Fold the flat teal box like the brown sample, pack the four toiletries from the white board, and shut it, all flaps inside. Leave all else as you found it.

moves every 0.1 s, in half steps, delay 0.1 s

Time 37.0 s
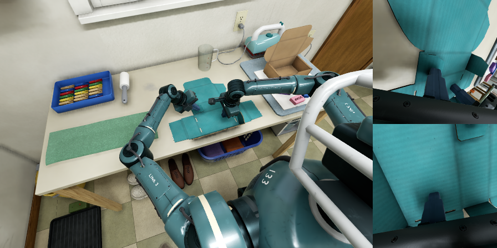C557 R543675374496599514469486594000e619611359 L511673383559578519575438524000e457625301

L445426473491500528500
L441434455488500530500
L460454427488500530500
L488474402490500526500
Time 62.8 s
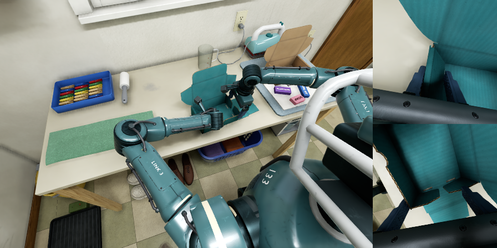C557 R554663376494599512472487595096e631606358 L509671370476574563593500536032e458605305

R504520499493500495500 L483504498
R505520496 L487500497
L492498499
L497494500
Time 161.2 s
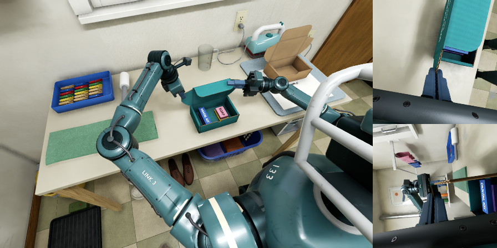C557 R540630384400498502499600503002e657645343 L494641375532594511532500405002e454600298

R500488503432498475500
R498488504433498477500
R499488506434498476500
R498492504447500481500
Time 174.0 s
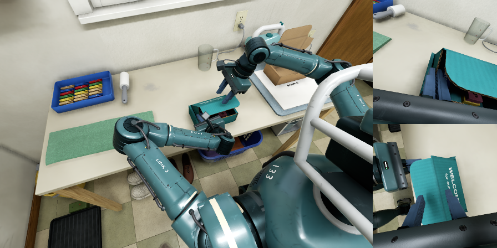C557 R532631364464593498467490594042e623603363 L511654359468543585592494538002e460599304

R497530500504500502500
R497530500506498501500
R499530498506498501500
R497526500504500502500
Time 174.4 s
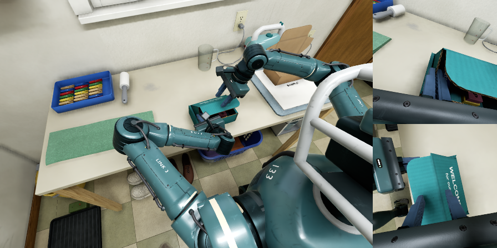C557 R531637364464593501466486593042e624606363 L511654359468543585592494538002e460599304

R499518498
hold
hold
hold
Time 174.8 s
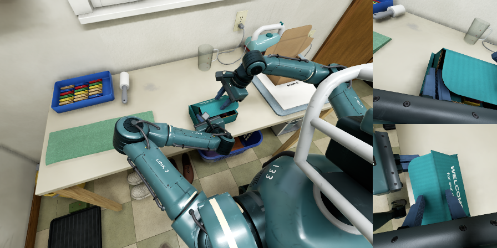C557 R531640364463593502467485593042e624607363 L511654359468542585592494538002e460600304

L500500500500500500514
hold
hold
hold
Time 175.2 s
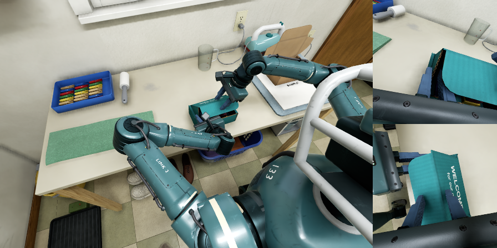C557 R531640364463593502467485593042e624607363 L511654359468542585592494538016e460600304

L505494491
L511486473
L507476461494502499500
L493470457486504498500e480468472
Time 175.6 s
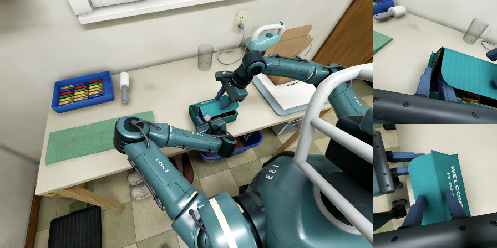C557 R531640364463593502467485593042e624607363 L513652354469544584593494537016e460599304

L470464463475506497500e453450438
L449458472462508494500e430444400
L444464488456516489500e425454378
L458476515459528481500e440478387
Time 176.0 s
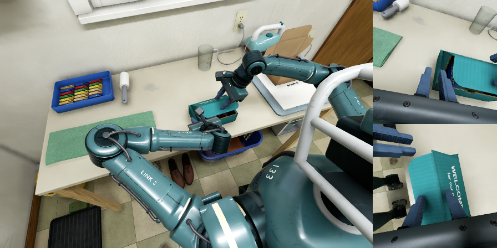C557 R531640364463593502467485593042e624607363 L505645348474561575594500534016e452591292

L469484541463534476500
R498502501 L472488551465536472500
L477490554465536472500
L485496555467538475500
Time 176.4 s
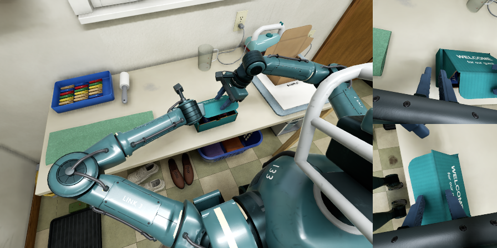C557 R531640364463593502467485593042e624607363 L498641356501581559599490512016e442588274

L497504564471542480500
L510514574476548483500
L521522581480552488500
L525526585481552489500
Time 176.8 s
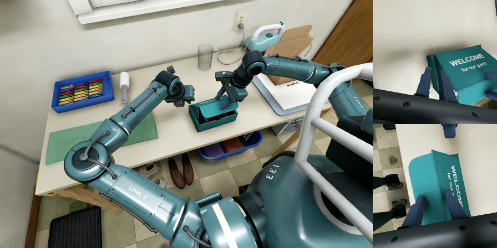C557 R531640364463593502467485593042e624607363 L499644373531589533595475481016e448593287

L527528578484550490500
L528528570487544490500
L529530559488538492500
L541540544488526494500
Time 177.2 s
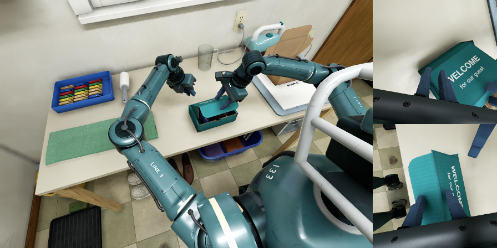C557 R531640364463593502467485593042e624607363 L505650387545589510582464455016e464601308

L553550531489514496500e579528557
L562556522490506498500e569528542
L559556516490504498500e567530536
L549548504493504498500
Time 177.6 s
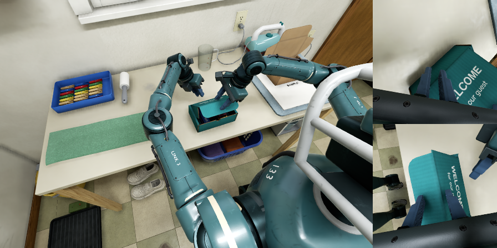C557 R531640364463593502467485593042e624607363 L518661392548588499577457452016e480607318

L535534495496502498500
L519518495497500500500
hold
hold
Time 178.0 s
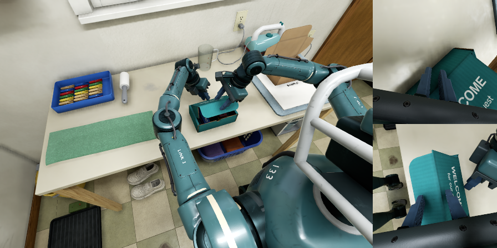C557 R531640364463593502467485593042e624607363 L522665391548587496576456453016e483610319

hold
R504500502514500504500 L495502497500504500500
R508500501528502509500 L490502498
R507506499536502512500 L490502498500504500500
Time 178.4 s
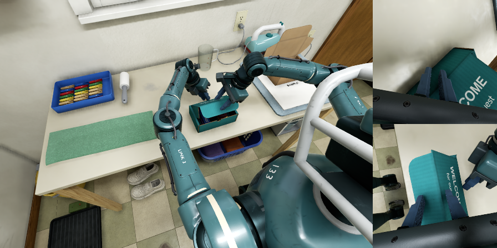C557 R532640364460591510468476591042e627607363 L522665391548587495575456451016e483610319

R503514497536500512500
R500520500534500511500
R500522503533500512500
R498522504532500511500
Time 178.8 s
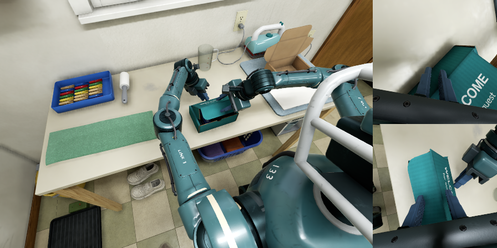C557 R532642363453582532471451583042e631609363 L521665391548587495575456451016e483610319

R499522506529500510500
R499520506525500508500e503510497
R499518506523500507500
R498512504
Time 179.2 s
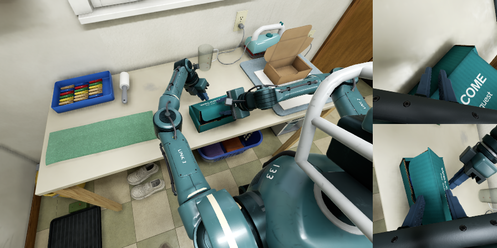C557 R532645364448573545474437573042e632611362 L521665391548587495575456451016e483610319

R500508503506500501500
R498502504
hold
R497502505501500502494
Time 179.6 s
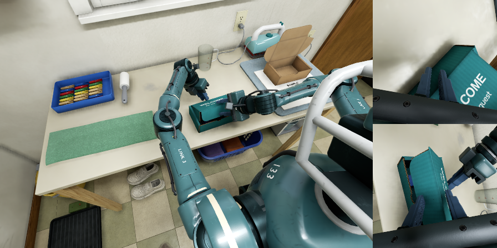C557 R532647364447570548475433570042e632612362 L521665391548587495575456451016e483610319

R489506509504498502500
R483512511507494502500
R486518508511496504500
R494520505514498504500
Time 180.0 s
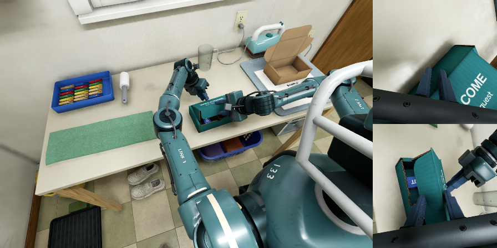C557 R530648365444567550475429566037e631613362 L521665391548587495575456451016e483610319

R498524501514500504500
R499524498511500504500
R500524497508500504500
R500522497507500502500
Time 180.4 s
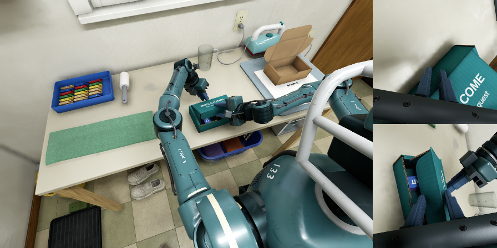C557 R530651364442560555477423560038e632617362 L521665391548587495575456451016e483610319

R500522500504500502500
R500520500503500500500
hold
hold
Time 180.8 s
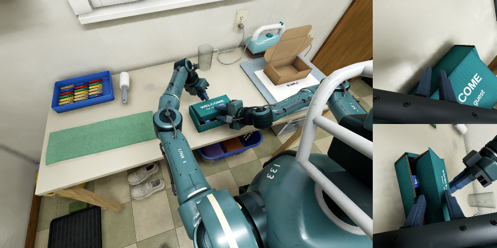C557 R530654363441558557478421557038e632620361 L521665391548587495575456451016e483610319

R498506504
hold
R500506503496500498504
R504510499485502494500
R509508495470502488500
R508508494455502482500
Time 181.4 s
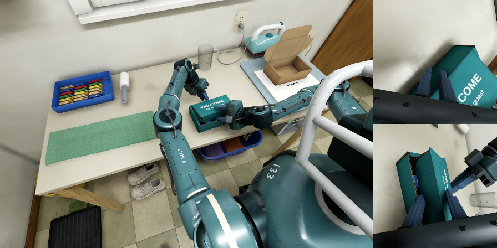C557 R531655363443562553477425562042e632618361 L521665391548587495575456451016e483610319

R507504492444500478500
R503500495440500476500
R502500496440500476500
R501502494444500478500
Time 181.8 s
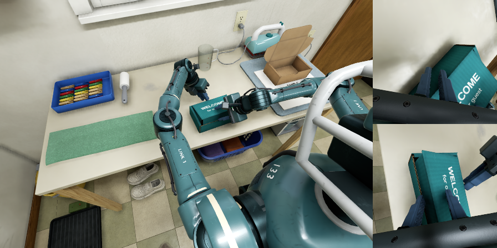C557 R532655362452583529469453583042e631614362 L521665391548587495575456451016e483610319

R501506494448500480500
R501508494455500482500e471498503
R501510494464500488500
R499508496479500493500
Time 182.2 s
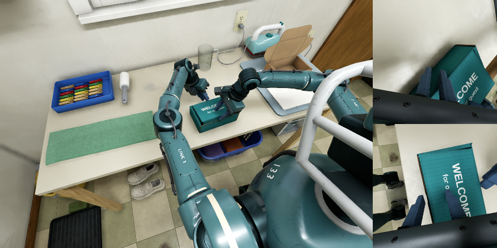C557 R532656361466594494465493593042e625613363 L521665391548587495575456451016e483610319

hold
hold
hold
R499508498496500498500
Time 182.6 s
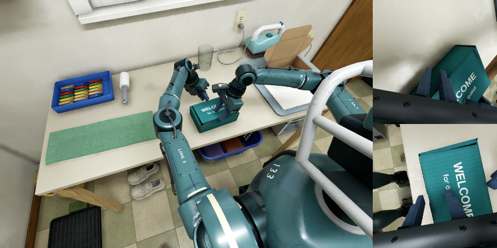C557 R532656361468594488465500594042e624613363 L521665391548587495575456451016e483610319

R499516498492500496500
R499520498
R500518500
R500514500
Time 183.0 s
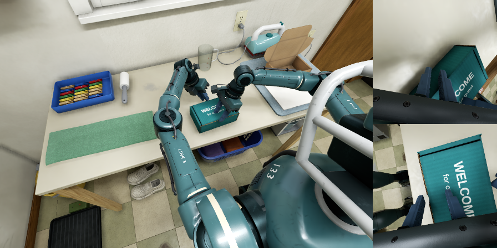C557 R532659361469594485465503594041e623615363 L521665391548587495575456451016e483610319

R500510500
R500508500
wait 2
R502486499499500498528 L487482503511500504528
R507464499499502498500 L474460503521500507500
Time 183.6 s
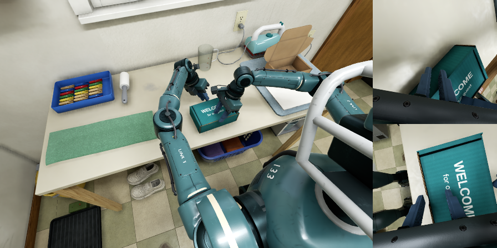C557 R532659361469594485465503593042e624615363 L521665391548588495575456450016e481609318

R524450498502520496500 L458434493525500508500
R547456498505542491500 L452420479522500508500
R563462498507554489500 L444418465518498509500e425446445
R566464499508554488500 L440428454511494514500e431444437
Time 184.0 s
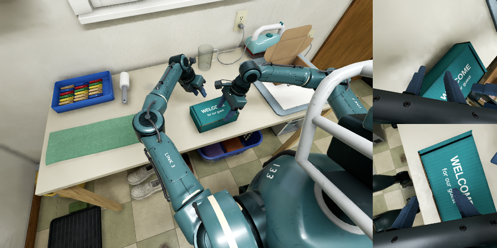C557 R537652360471595491479502598069e628610363 L513654389543590509577468445043e469602312

R564464497508552488500 L435448435498486522500e444446440
R566466496507554489500 L431462417487480528500e453444438
R567466497507554489500 L428472407481478533500
R569466496506554488500e534458488 L426474405479478535500
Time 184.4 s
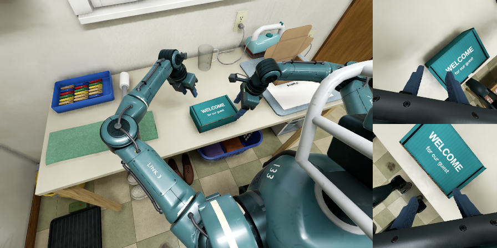C557 R551644359477597507517497598069e637603361 L500641377529595513585481452044e457590299

R569464496507554487500e527462489 L425474401476476534500
R565466494507550489500e524470488 L430474407479478532500
R540478496505532493500e515482493 L455482441486486521500
R517492499502514496500
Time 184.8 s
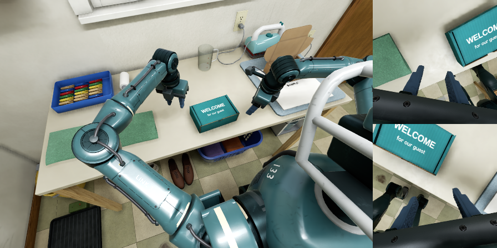C557 R566636358491598519555489583069e645595358 L483635355502600502595499469044e450581286

R501502502
hold
hold
hold
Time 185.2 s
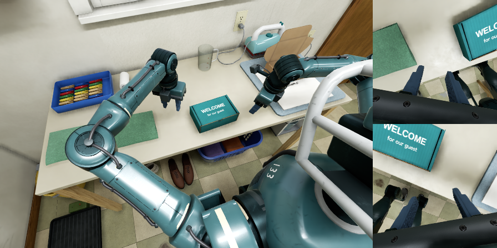C557 R567636358493598520557488581069e644595359 L483635355500600500595500470044e450581286

L500502500
hold
L499500498
hold
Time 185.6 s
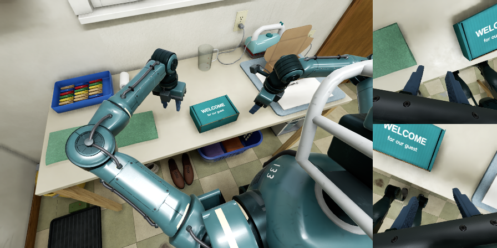C557 R567636358493598520557488582069e644595359 L483635354500600500595500470044e450581286

hold
hold
hold
hold
